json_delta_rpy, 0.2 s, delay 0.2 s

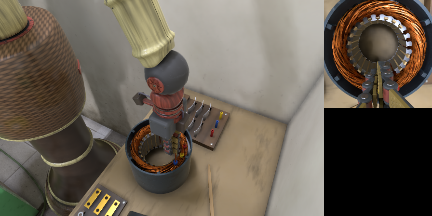R 426 -415 147, 1 0 -100, 73 68 0, 0. Camera 335 -710 684, 16 63 -76, 95 -29 -4

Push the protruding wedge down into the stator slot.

{"arm": {"position": {"x": 0.1, "y": 0.3, "z": -1.0}}}
